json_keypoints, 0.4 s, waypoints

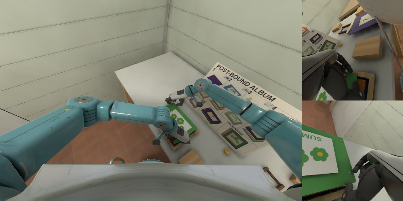R 479 -145 884, 1 4 -100, 23 97 4, 19, tips 16 23 107, 17 69 109, 7 44 67. L 251 -134 883, 0 2 -100, 24 97 2, 16, tips 16 -24 107, 18 -67 108, 6 -44 67. Base. Head 0 54. Camera 116 0 1435, 58 0 -81, 0 -100 0
{"right": {"points": [478.1, -149.1, 1003.5, 474.4, -163.3, 882.8, 483.3, -125.7, 884.3], "thumb": [16.1, 22.8, 107.0], "index": [17.1, 68.8, 108.6], "middle": [6.6, 44.1, 67.4]}, "left": {"points": [251.2, -136.5, 1003.3, 255.4, -116.6, 883.7, 247.0, -151.4, 883.0], "thumb": [16.5, -24.5, 106.7], "index": [17.5, -67.0, 107.6], "middle": [6.4, -43.6, 66.9]}, "base": [0.0, 0.0, 0.000], "head": [0.001, 0.948]}

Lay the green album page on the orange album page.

{"right": {"points": [480.6, -143.9, 997.5, 479.1, -151.6, 877.1, 484.8, -127.4, 878.1], "thumb": [17.0, 25.6, 105.7], "index": [18.0, 63.7, 106.9], "middle": [6.6, 44.1, 67.3]}, "left": {"points": [255.2, -133.1, 997.3, 257.7, -119.5, 877.7, 252.7, -140.2, 877.1], "thumb": [16.2, -26.2, 105.4], "index": [17.8, -62.9, 106.4], "middle": [6.3, -43.6, 66.6]}, "base": [-0.1, 0.0, 0.000]}
